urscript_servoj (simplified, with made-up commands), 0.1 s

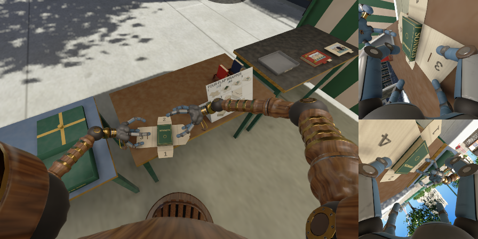R joints 31 70 -123 75 -19 40 67, 619 69 131, -19 86 -48, -11 47 88, 179, tips 0 -99 179, 99 0 179, 0 99 179, -100 0 179. L joints 100 46 -117 93 101 -48 -36, 561 298 61, 40 -72 -56, -81 0 -58, 130, tips 0 75 179, 75 0 179, 0 -75 179, -75 0 179. Torso joints 557. Base. Camera 105 7 949, 55 5 -84, 9 -100 0
right: servoj([0.5373, 1.2142, -2.1467, 1.3151, -0.3259, 0.7020, 1.1716])
right: rq_move(21)
right: set_thumb([0.000, -0.099, 0.179])
right: set_index([0.099, 0.000, 0.179])
right: set_middle([0.000, 0.099, 0.179])
right: set_ring([-0.100, 0.000, 0.179])
left: servoj([1.7510, 0.8004, -2.0418, 1.6232, 1.7567, -0.8300, -0.6328])
left: rq_move(85)
left: set_thumb([0.000, 0.075, 0.179])
left: set_index([0.075, 0.000, 0.179])
left: set_middle([0.000, -0.075, 0.179])
left: set_ring([-0.075, 0.000, 0.179])
set_torso([0.557])
set_base([0.000, 0.000, 0.0000])

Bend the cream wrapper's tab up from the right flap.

right: servoj([0.6558, 1.1803, -2.1613, 1.3630, -0.3239, 0.7394, 1.1157])
right: set_thumb([0.000, -0.100, 0.179])
left: servoj([1.7528, 0.7898, -2.0423, 1.6074, 1.7601, -0.8327, -0.6583])
left: rq_move(70)
left: set_thumb([0.000, 0.086, 0.179])
left: set_ring([-0.082, 0.005, 0.179])
